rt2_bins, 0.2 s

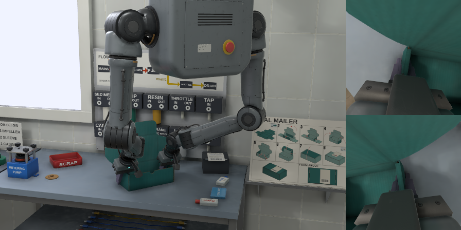R 422 -119 21, 51 -1 -86, -3 -100 -1, 14. L 429 91 21, 51 -1 -86, -2 -100 0, 14. Base. Camera -1215 853 731, 83 -51 -23, -53 -85 1

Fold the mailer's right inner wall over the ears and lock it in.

0 128 128 127 127 128 128 147 128 128 128 129 128 128 147 128 128 128
